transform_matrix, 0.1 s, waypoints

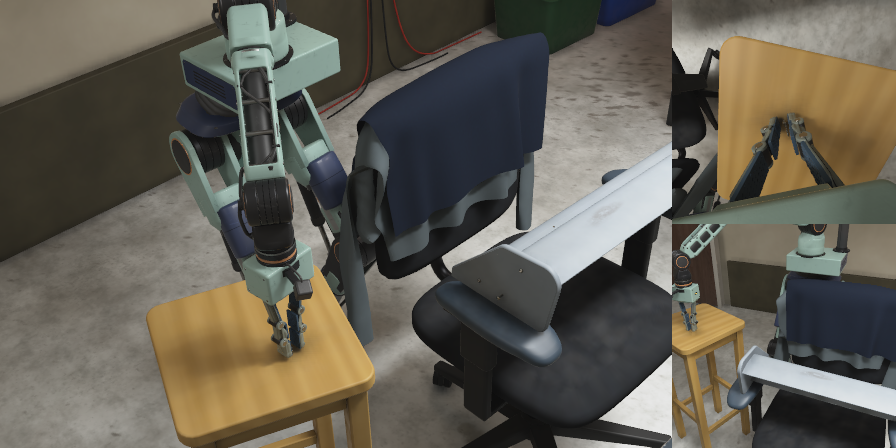R 563 -367 757, 1 0 -100, 9 -100 0, 16. Camera 1449 -929 1757, -64 49 -59, 65 75 -8
matrix: 0.996 0.090 0.007 0.563 0.090 -0.996 0.001 -0.367 0.007 -0.001 -1.000 0.757; gripper: 0.016

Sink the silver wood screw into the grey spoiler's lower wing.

matrix: 0.996 0.090 0.007 0.565 0.090 -0.996 0.001 -0.368 0.007 0.000 -1.000 0.753
